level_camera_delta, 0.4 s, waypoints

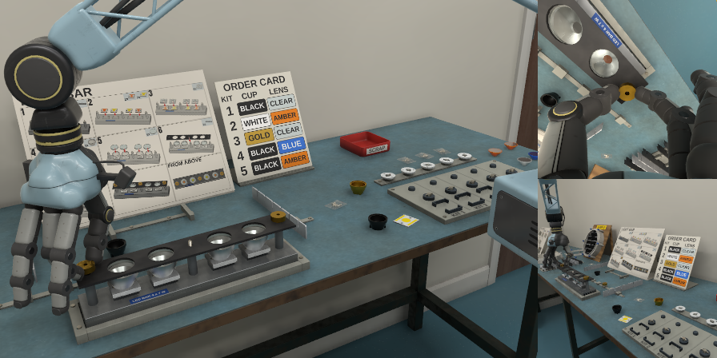R -289 401 667, 0 100 -1, -29 -1 -96, 19, tips 0 -23 176, 30 95 176, 0 20 177, -30 95 176. Base. Camera 1308, -2 39 92, 100 4 0

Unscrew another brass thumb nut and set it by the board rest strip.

R500498501500415501485t500511496i500500500m500481492r500500500
